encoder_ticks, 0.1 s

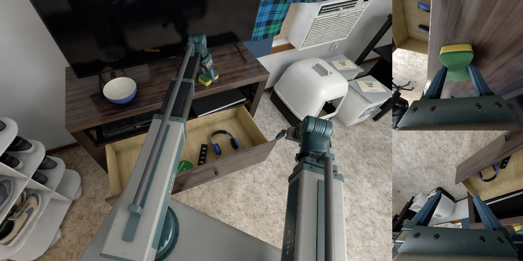R joints -4 5 5 0 -65 0, 561 -136 838, 42 2 -91, -7 100 0, 80. L joints 14 144 144 12 -73 -36, 799 309 831, 34 -12 -93, 34 94 0, 50. Torso joints 565. Camera 28 30 1505, 52 24 -82, 41 -91 0
2003,5,5,2044,1311,2050,80,2208,144,144,2185,1222,1641,50,565

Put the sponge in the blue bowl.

2004,5,5,2044,1311,2049,80,2238,135,135,2195,1212,1611,49,565
